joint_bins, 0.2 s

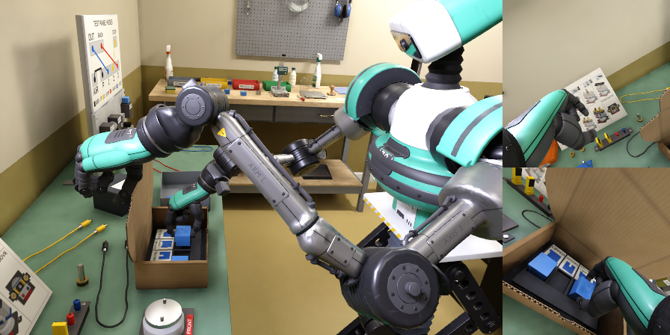R joints 35 29 -41 103 16 -79 44, 538 -128 52, 2 -1 -100, 100 -2 2, 19, tips 15 25 124, 14 72 125, 6 45 63, -10 43 56, -22 42 51. L joints 60 24 -25 90 36 -80 25, 649 157 307, 24 -21 -95, -96 6 -26, 17, tips 15 -25 124, 15 -69 125, 6 -44 74, -10 -40 66, -21 -39 60. Torso joints 314. Base. Camera 519 680 570, -16 -91 -38, -99 15 6

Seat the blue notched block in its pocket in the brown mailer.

127 128 128 127 127 130 128 10 127 128 128 128 128 128 128 128 128 128 128 128 128 128 128 128 128 128 128 128 128 128 44 128 128 128 128 128 128 128 128 128 128 128 128 128 128 128 128 128 128 128
